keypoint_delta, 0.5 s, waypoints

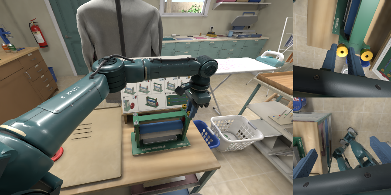R 391 213 90, 0 100 0, 42 0 -91, 110. L 189 354 369, -1 100 0, -17 0 99, 22. Base. Head 21 37. Camera 568, 0 59 80, 100 0 0

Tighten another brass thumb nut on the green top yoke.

R500500500501500500501500500 L500500500523500471476500531 B500500500
